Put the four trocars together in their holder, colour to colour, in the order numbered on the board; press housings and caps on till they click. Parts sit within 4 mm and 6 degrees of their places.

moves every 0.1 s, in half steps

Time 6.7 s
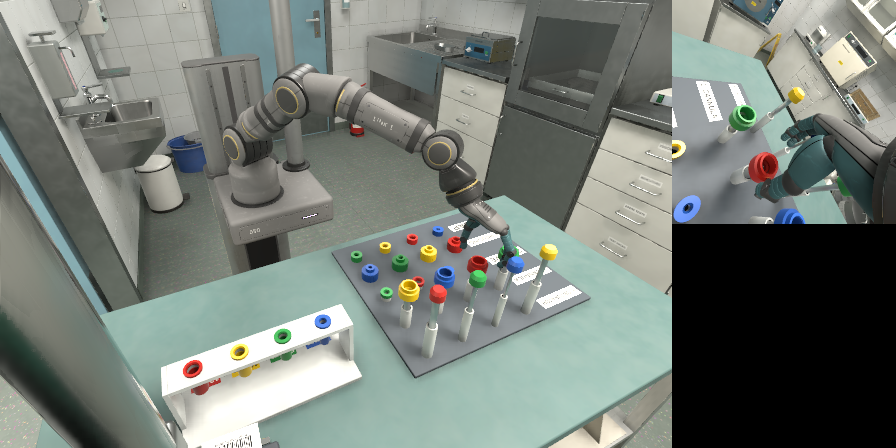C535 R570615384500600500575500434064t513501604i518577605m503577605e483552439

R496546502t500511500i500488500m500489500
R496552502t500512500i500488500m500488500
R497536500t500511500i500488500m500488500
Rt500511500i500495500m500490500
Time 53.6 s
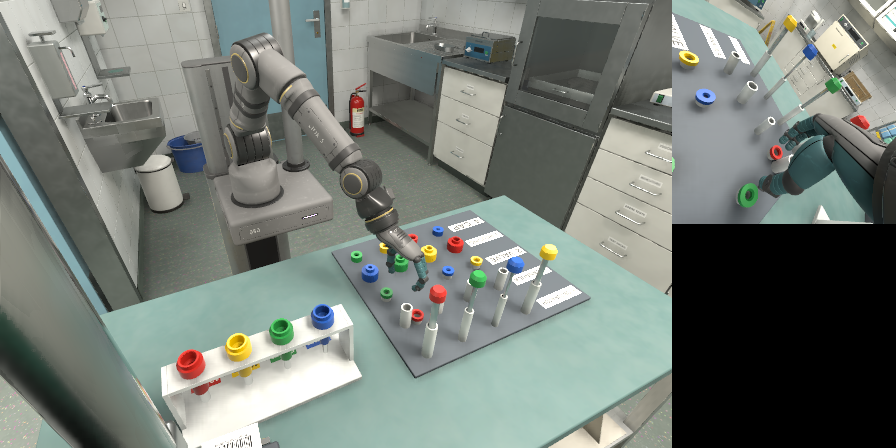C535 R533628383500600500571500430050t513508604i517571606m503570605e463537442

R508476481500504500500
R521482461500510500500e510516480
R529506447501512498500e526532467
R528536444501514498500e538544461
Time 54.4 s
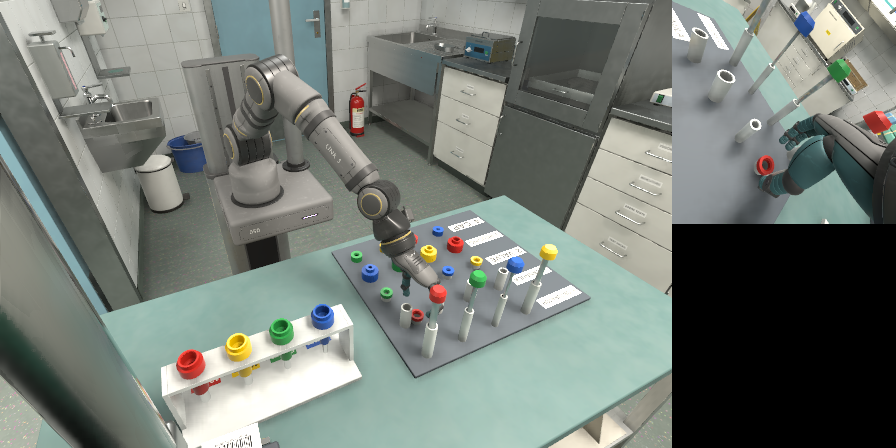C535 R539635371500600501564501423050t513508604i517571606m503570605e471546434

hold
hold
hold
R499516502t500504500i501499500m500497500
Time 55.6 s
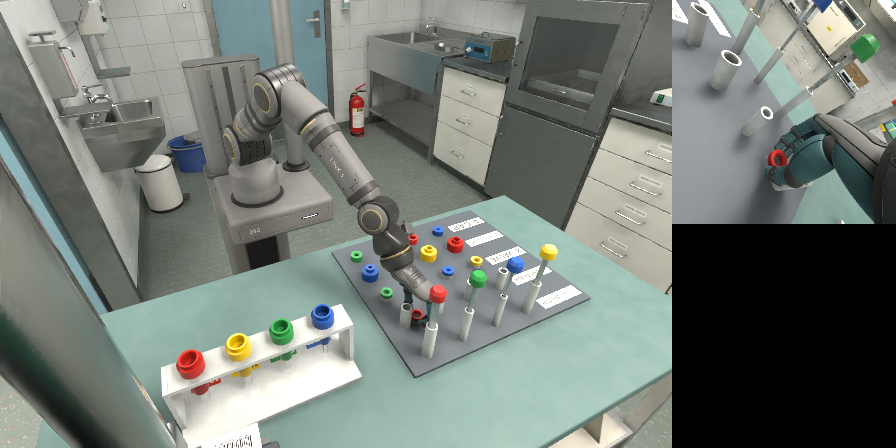C535 R539642371500600501563500423021t513521605i518555606m503555605e474550433

Rt500508498i500496498m500497499
R500490500t500505499i500497499
R504472501
R506448502
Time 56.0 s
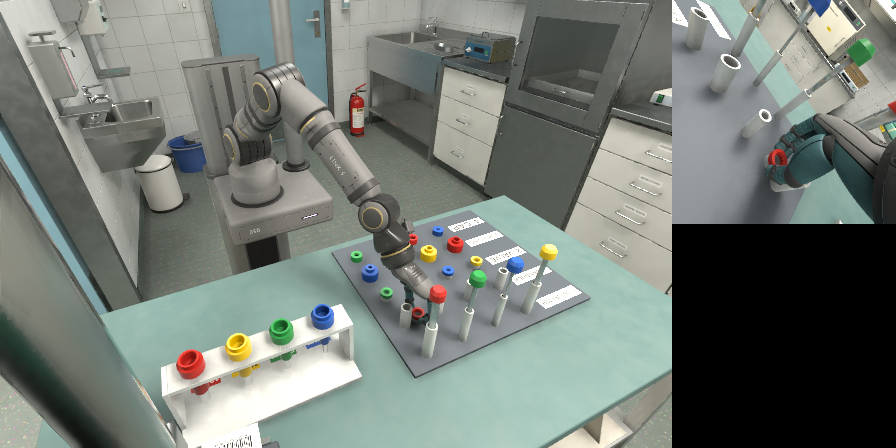C535 R539640371500600501563500423020t513522604i518555605m503555605e473549433

R506424502
R494410498500502500500
R474404491500506500500
R447408481500512500500
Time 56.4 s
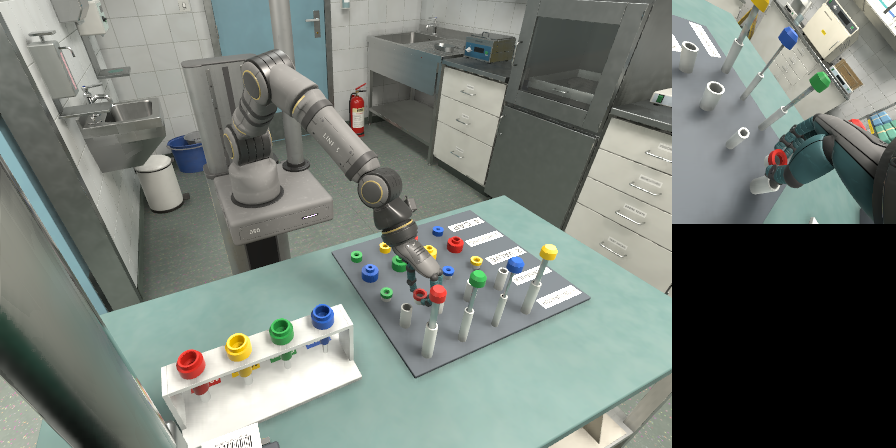C535 R538626370500600500562500421020t513522604i518555605m503555605e469544436

R419416469500518500500
R399428459500522500500
R387438455500526500500
R383446453500526500500
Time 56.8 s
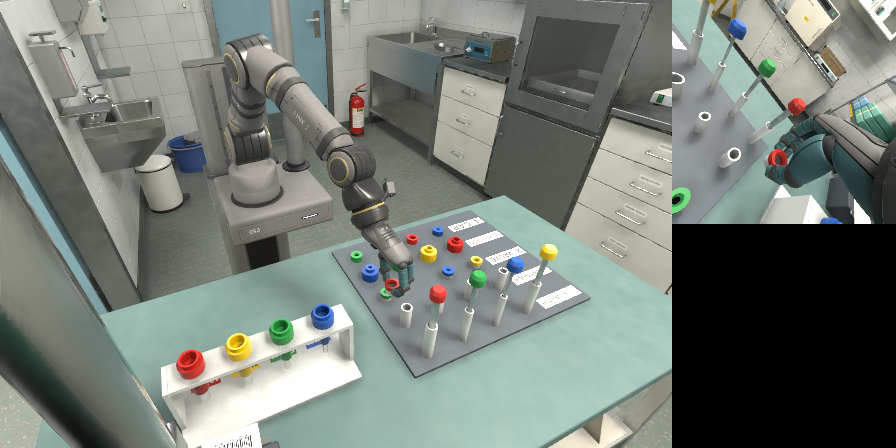C535 R522614364501600500551500414020t513522604i518555605m503555605e460537440

R382452452500528500500
R380458448500528500500
R378462447500530500500
R377464446499530502500
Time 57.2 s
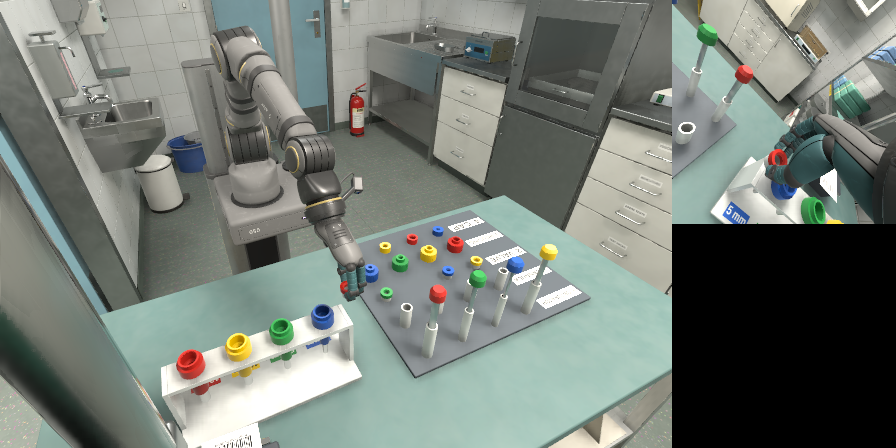C535 R502607356501600500537500407020t513522604i518555605m503555605e454534443

R378468444500530503500
R378470444500530500500
R378474444500530500500
R378476444500530500500
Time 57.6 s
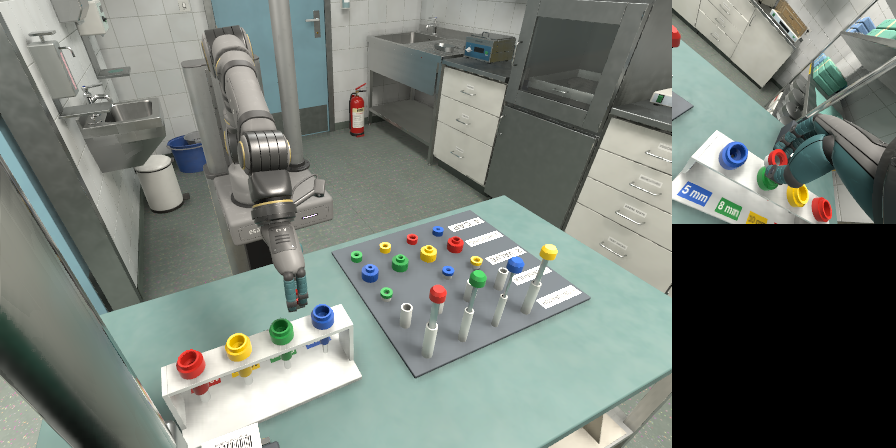C535 R482602346501600500520499402020t513522604i518555605m503555605e449533443

R378480444500530500500
R376486443500530500500
R376494443499530502500
R379506445499528502500
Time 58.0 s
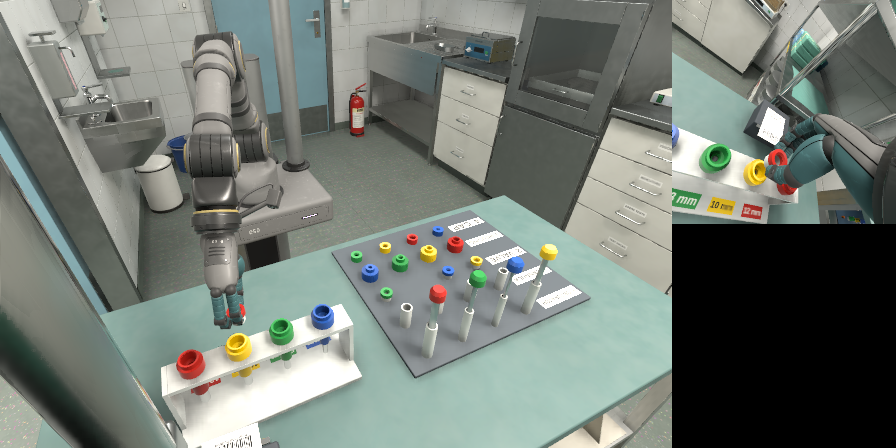C535 R461600337501600500503500400020t513522604i518555605m503555605e446535439

R387520448499526502500
R406532457500520500500
R433544469500514500500
R463540483500508500500
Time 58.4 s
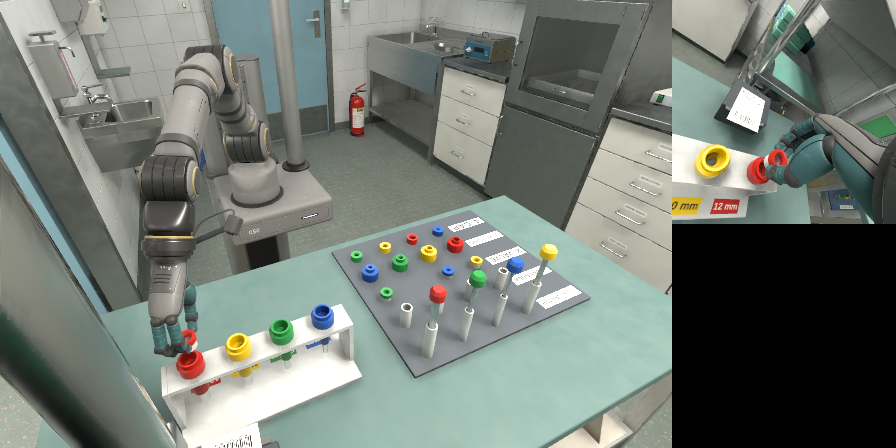C535 R446605330500600500492500400020t513522604i518555605m503555605e443539433

hold
R494510498
hold
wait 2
R502506501
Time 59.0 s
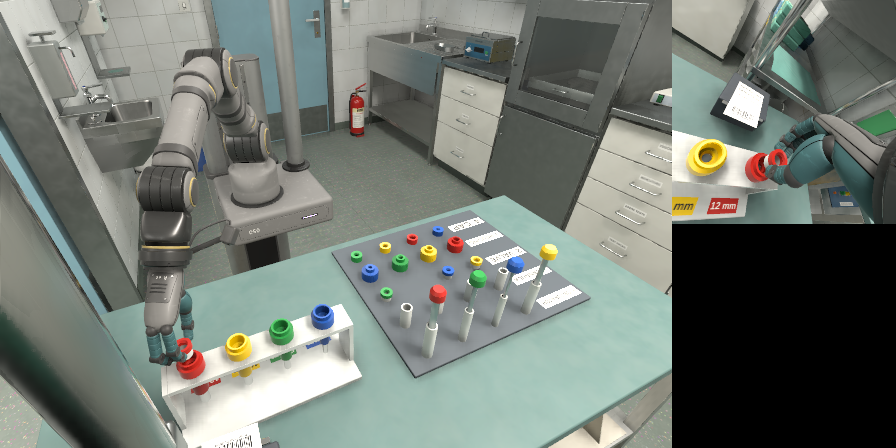C535 R445607330500600500491500400020t513522604i518555605m503555605e442540432

R502514501
R502520501
R501520498
hold
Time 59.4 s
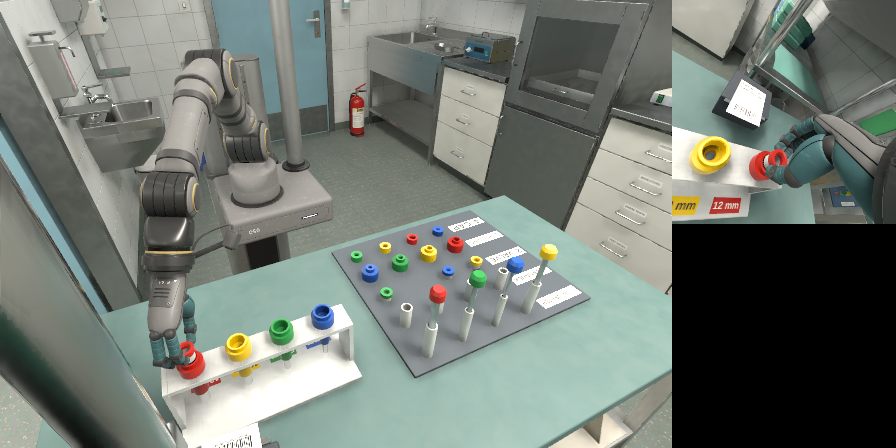C535 R445610330500600500491500400020t513522604i518555605m503555605e442541431

R500506500
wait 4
R500500500t500504499m500498499
R500498500t500501500i500499500m500499500
R500496500t500499500i500501500m500501500
R500494500t500499500i500502500m500502500
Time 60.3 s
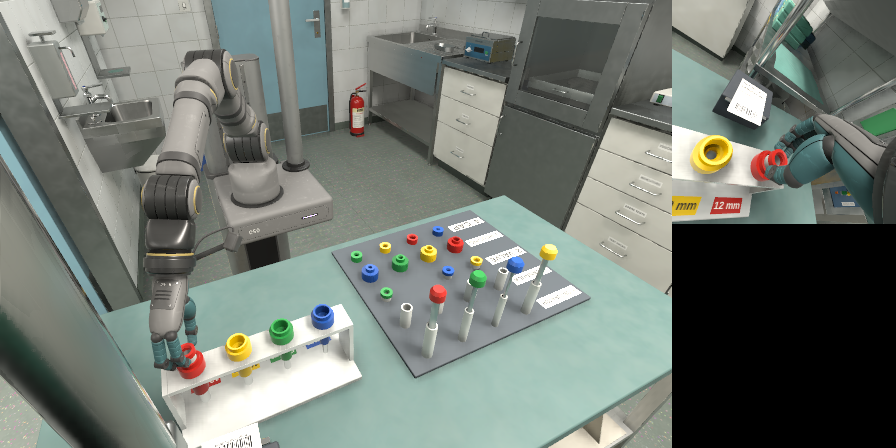C535 R445611330500600500491500400022t513521605i518555605m503555606e443541431

R500488500t500498500i500502500m500502500
R499482502500500497500t500498500i500503500m500503500
R500478510501500496500t500496500i500504500m500505500
R500480520499500494500t500498500
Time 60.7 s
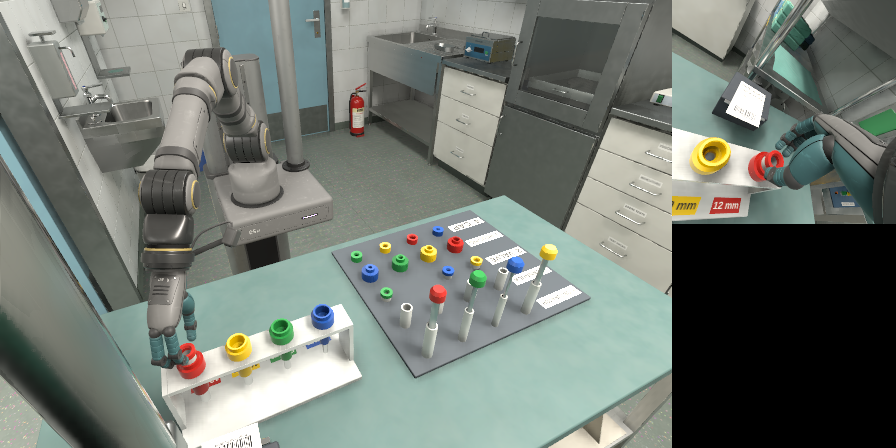C535 R445608330501600500491500400028t513519605i518559605m503559606e442540432

R502488528499500494500
R501494530499500494500
R501500523
hold
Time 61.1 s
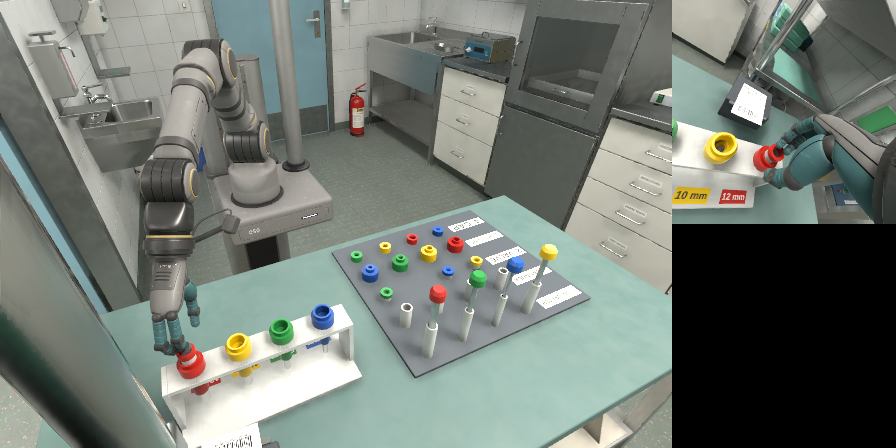C535 R445607335504600499490499400031t512518605i518560605m503561606e441537436

hold
hold
hold
R498504499
R498508499
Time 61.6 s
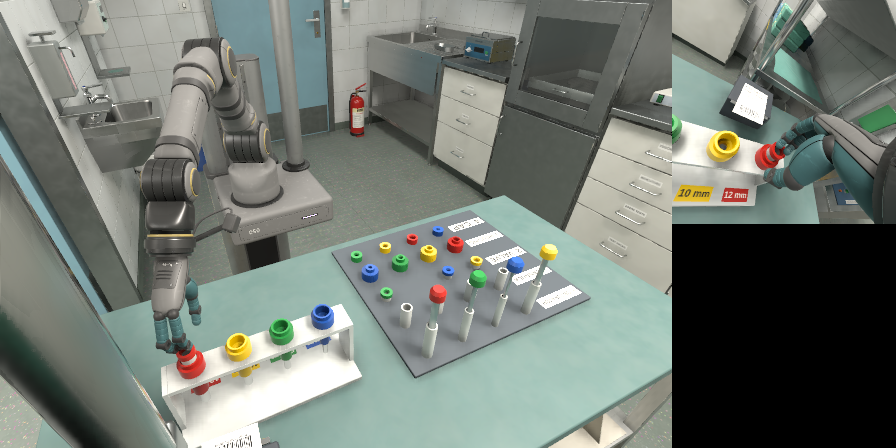C535 R446607335505600499491500400031t512518605i518560605m503562606e441537437

R498516499
R500522500
R500530500
R500534500i499501500m501500500
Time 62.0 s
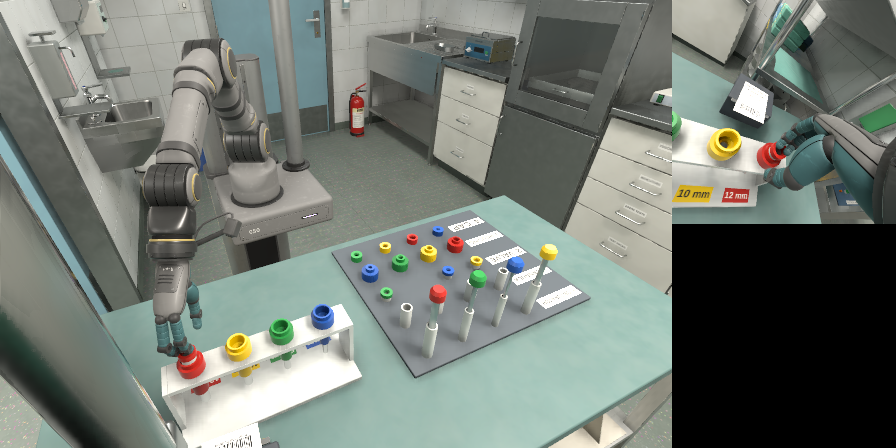C535 R445609335505600498491499400030t512518605i518559605m503560605e441537436

R500538500
R500538500
R500534500i499503501m500503502
Ri500504501
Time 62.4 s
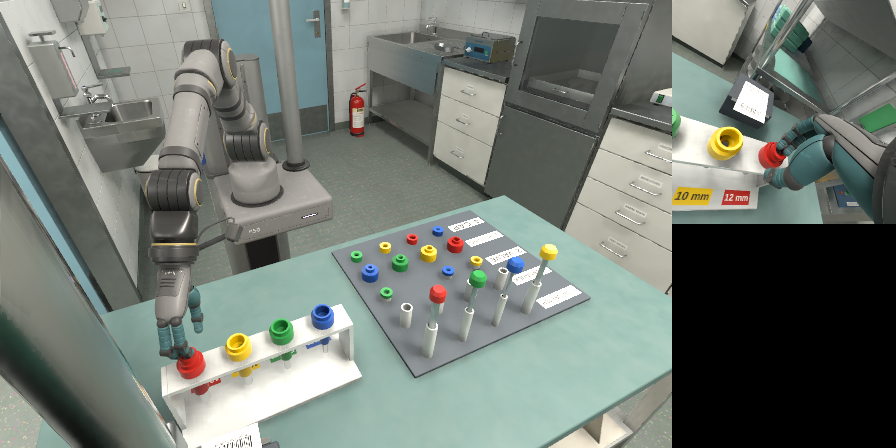C535 R446611335505600496491497401029t512518605i517559605m504559604e441537436

Rm500504503
Ri500504501m500505503
Ri500505501
Rm500506503
R499520502i500505502
R499502502m499507504
R500494500i500506502
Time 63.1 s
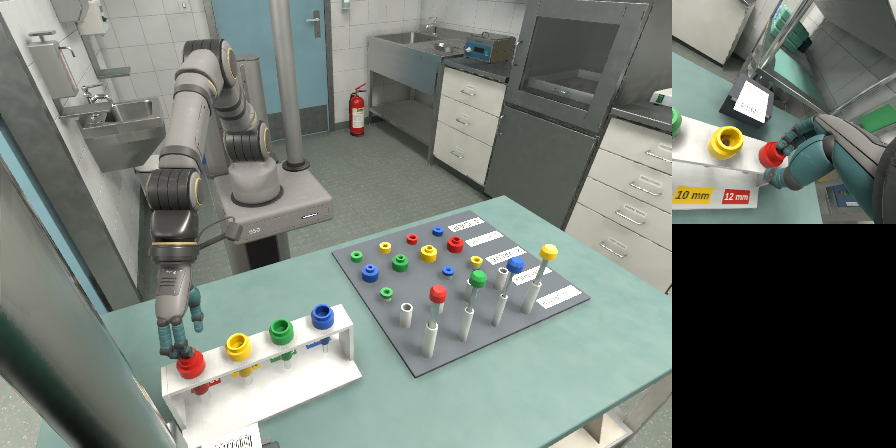C535 R446611335504600497491497400030t512518605i518560606m504560605e441537436

Ri500505501m499506503
Ri500502500m500506502
R500500500i500497499m500504501
Ri500496499
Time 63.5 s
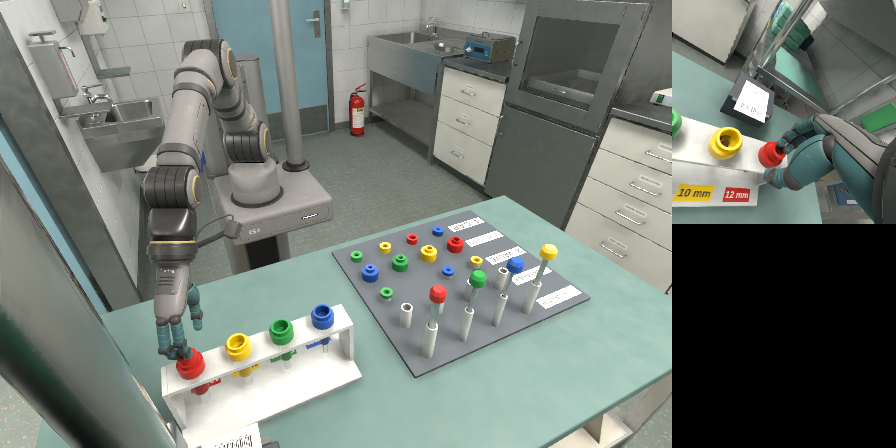C535 R445610335504600499491499400034t512518605i518564606m503564607e441537436

Rm500501500
Rt500497500i500501500m500503500
R500498500t500492500i500507500m500508499
R500496500t500491500i500509500m500511499
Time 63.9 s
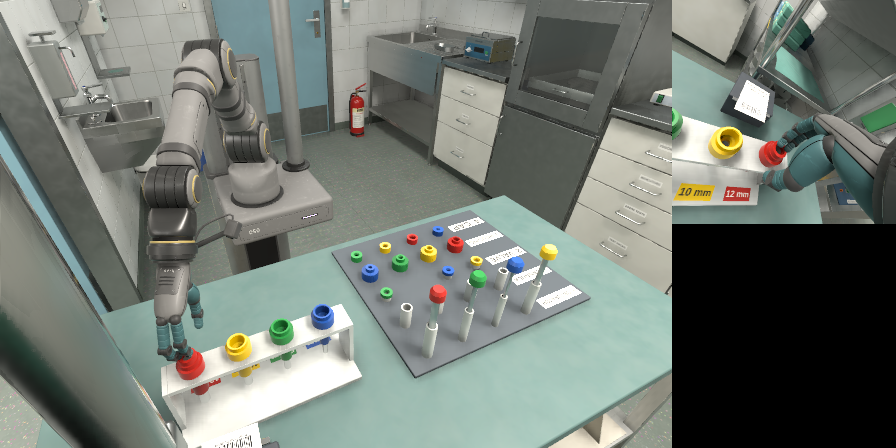C535 R446610335504600499491500400042t512513605i518566606m503570607e441537436

R509490501m500508498
R521484505500496500500m500500499
R548482515500490500500m500497500
R574484524500484500500m500496500
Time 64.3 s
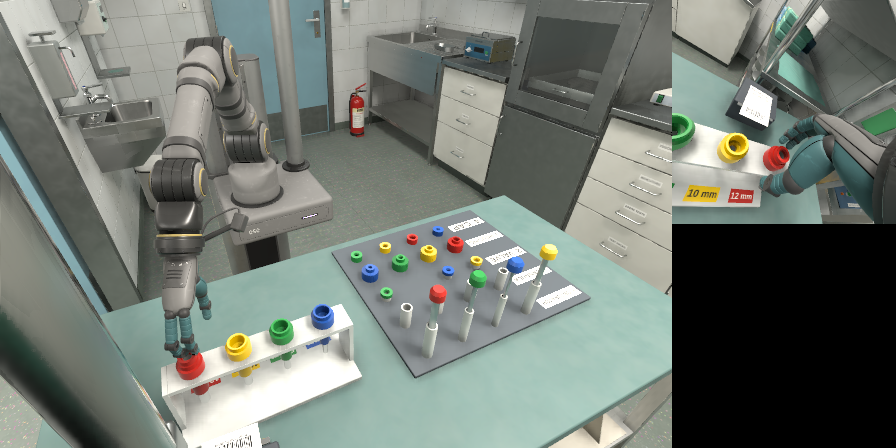C535 R450607337505600499494500400050t512509605i518570606m503572606e442536437

R603486535502478501500
R623484542502472501500e518484526
R637484547502470501500e520486524
R638484548500468500500
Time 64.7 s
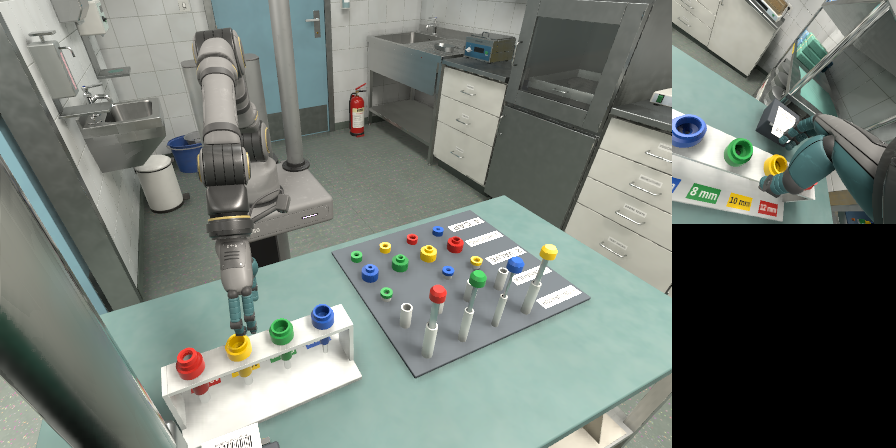C535 R470605344504600500509500400050t512508605i518570606m503570605e446534441

R640486549500468500500
R639490551499468502500
R639494553499468502500
R637500557500468500500
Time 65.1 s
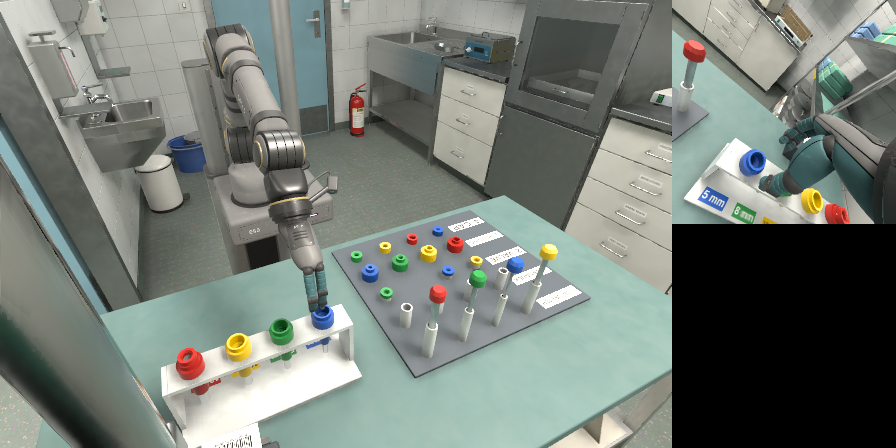C535 R493603352503600500527500404050t512508605i518570606m503570605e450533444

R634506560500466500500
R631514565502466501500
R623524572500468500500
R619532578500468500500
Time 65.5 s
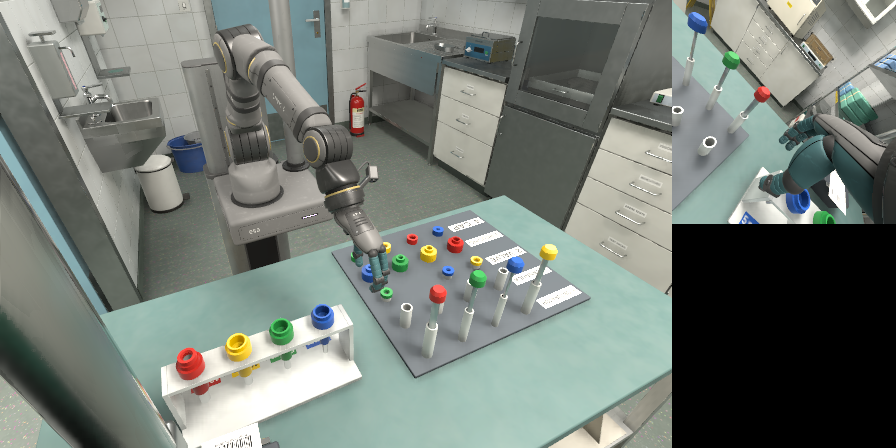C535 R515606363502600501545500411050t512508605i518570606m503570605e455533444

R614542582500470500500
R611546585500470500500
R610550584499470502500
R611548585499470502500
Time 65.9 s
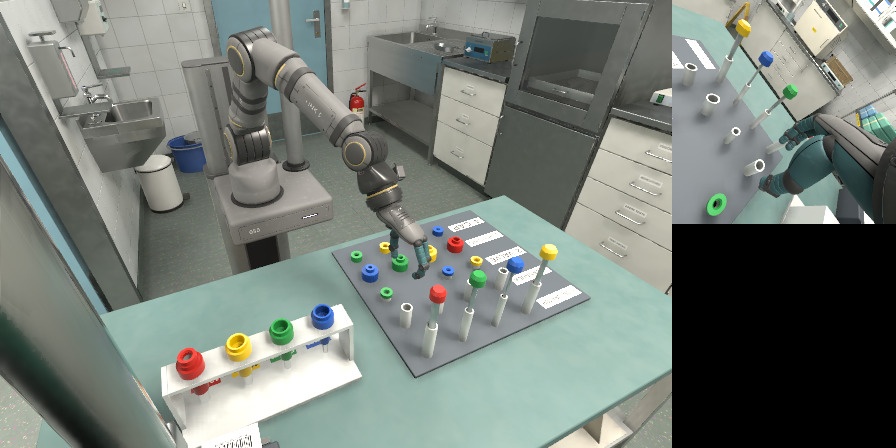C535 R534614377501600501560500420050t512508605i518570606m503570605e461535445

R614546582500470500500
R615544580500470500500
R615542580500470500500
R615540580500472500500
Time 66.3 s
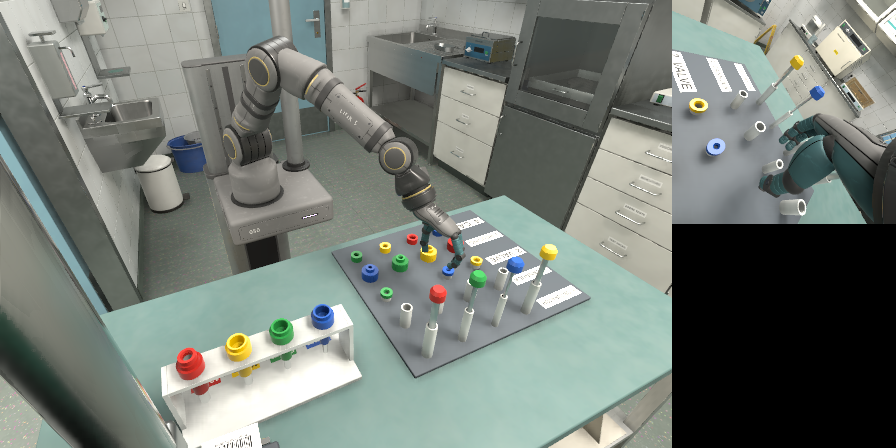C535 R553621391500600501573500431050t512508605i518570606m503570605e471539444

R616542579500472500500
R614546577500474500500
R609552571498476499500
R598556566498478499500
